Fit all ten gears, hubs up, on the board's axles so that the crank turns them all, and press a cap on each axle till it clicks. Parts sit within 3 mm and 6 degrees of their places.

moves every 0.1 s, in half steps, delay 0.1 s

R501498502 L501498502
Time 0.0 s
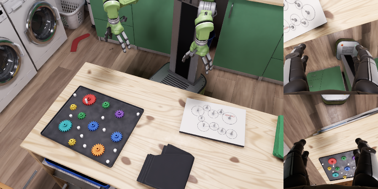C551 R454725531500600500575500433126t518426647i518574647m482574647r482426647e490678598 L563734491500600500425500567126t518574647i518426647m482426647r482574647e583697561

B501500502
B502499508
B504498517
B507496526
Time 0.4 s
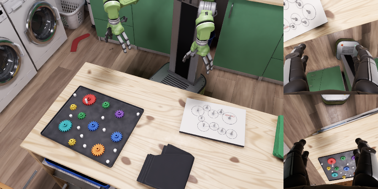C551 R455725529500600500576500435126t518426647i518574647m482574647r482426647e490678597 L564734491500600500425500566126t518574647i518426647m482426647r482574647e583697561

B510495534
R499500502 B512495541
B514494549
B516493556
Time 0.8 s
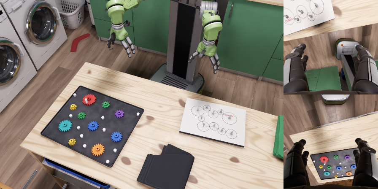C551 R460725517500600500582500443126t518426647i518574647m482574647r482426647e489678588 L573734490500600500418500558126t518574647i518426647m482426647r482574647e585697561

B518492563
B519492568
B521492574
B522491579
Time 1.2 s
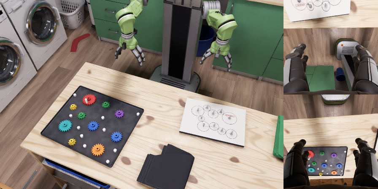C551 R475725496500600500591500459126t518426647i518574647m482574647r482426647e489678573 L591734490500600500409500542126t518574647i518426647m482426647r482574647e588697562

B523491582
L500500502 B524490584
B525490586
B525490587
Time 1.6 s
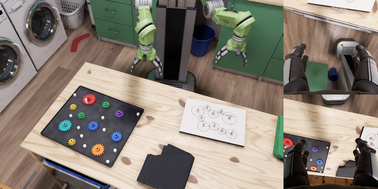C551 R498725474500600500598500481126t518426647i518574647m482574647r482426647e494678552 L612734495500600500402500519126t518574647i518426647m482426647r482574647e593697565

B525490588
B525490587
B524490586
B523491582
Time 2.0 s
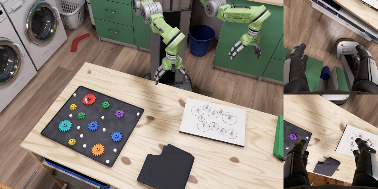C551 R528725457500600500600500506126t518426647i518574647m482574647r482426647e504678531 L633734506500600500400500494126t518574647i518426647m482426647r482574647e597697569

B523491580
B522492575
B520492570
B518492565
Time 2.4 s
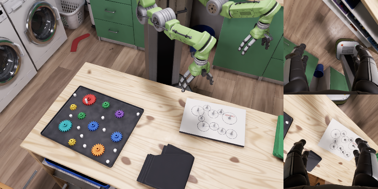C551 R557725448500600500596500528126t518426647i518574647m482574647r482426647e518678515 L649734520500600500404500472126t518574647i518426647m482426647r482574647e600697573

B516493559
B514494552
B512494544
B510495537
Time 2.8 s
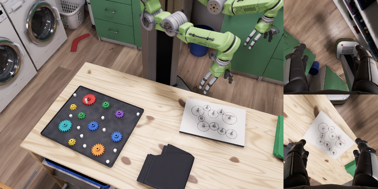C551 R580725446500600500590500544126t518426647i518574647m482574647r482426647e530678506 L658734532500600500410500457126t518574647i518426647m482426647r482574647e601697577

B508496529
B506498520
B504499511
hold
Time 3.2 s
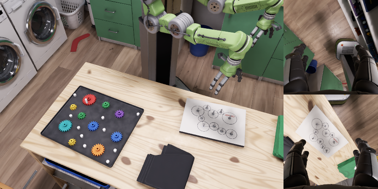C551 R590725447500600500586500550126t518426647i518574647m482574647r482426647e537678502 L662734538500600500414500450126t518574647i518426647m482426647r482574647e602697579

hold
hold
E499500
E486501
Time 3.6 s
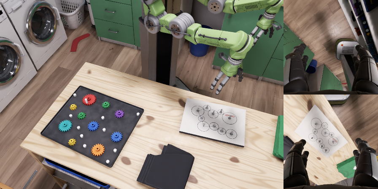C551 R590725447500600500586500551126t518426647i518574647m482574647r482426647e538678502 L662734538500600500414500450126t518574647i518426647m482426647r482574647e602697579

E460503
E426505
E392508
E366510
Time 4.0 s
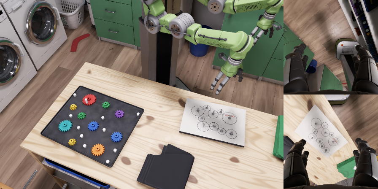C551 R590725447500600500586500551126t518426647i518574647m482574647r482426647e538678501 L662734538500600500414500450126t518574647i518426647m482426647r482574647e602697579

E352511
E351511
E364510
E388508
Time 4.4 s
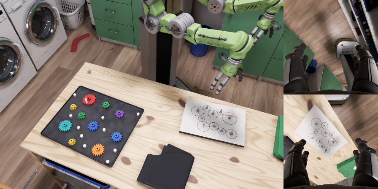C551 R590725447500600500586500551126t518426647i518574647m482574647r482426647e538678501 L662734538500600500414500450126t518574647i518426647m482426647r482574647e602697579

E423506
hold
hold
hold
